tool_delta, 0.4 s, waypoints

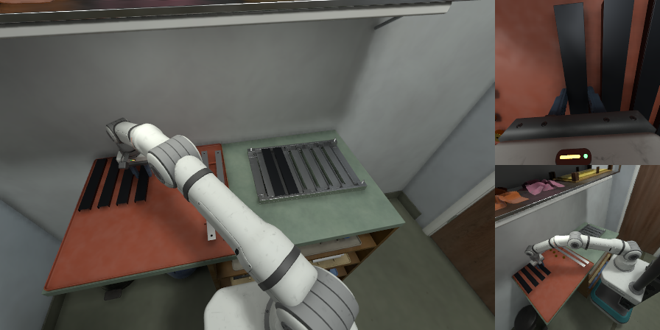R -425 681 590, 0 100 0, -98 0 -19, 37. Base. Camera 1519, 0 73 69, 100 0 0

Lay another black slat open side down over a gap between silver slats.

R503478449500500500463 B500500500
